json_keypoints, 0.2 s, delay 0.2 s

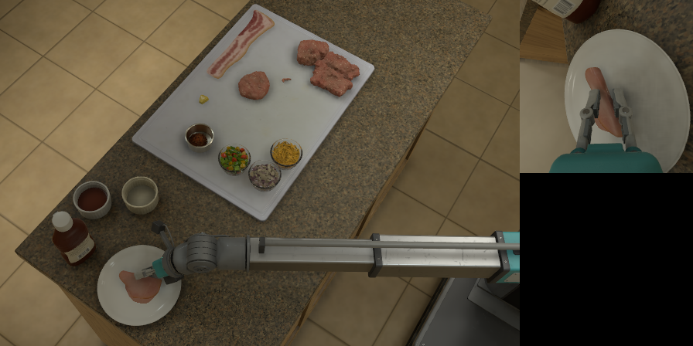R 690 -942 31, 43 -61 -66, -78 11 -61, 16. Camera 971 -494 1443, -42 -23 -88, -56 83 5
{"arm": {"points": [638.0, -868.7, 110.6, 704.1, -943.7, 41.8, 676.3, -939.7, 19.9]}}

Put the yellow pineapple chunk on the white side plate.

{"arm": {"points": [613.6, -873.2, 112.2, 680.9, -950.3, 47.1, 653.5, -947.0, 24.6]}}
